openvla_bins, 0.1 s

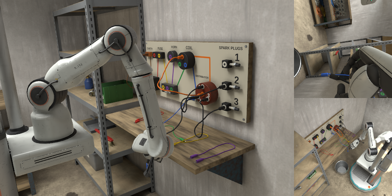R 17 274 1268, 33 47 81, -79 -32 51, 19, tips 24 38 154, 24 96 156, 9 62 105, -14 57 94, -30 55 85. Base. Camera 1315, -7 -96 -26

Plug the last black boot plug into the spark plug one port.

127 131 130 128 128 128 37 128 128 128 128 128 128 128 128 128 128 128 128 128 128 128 128 128 128
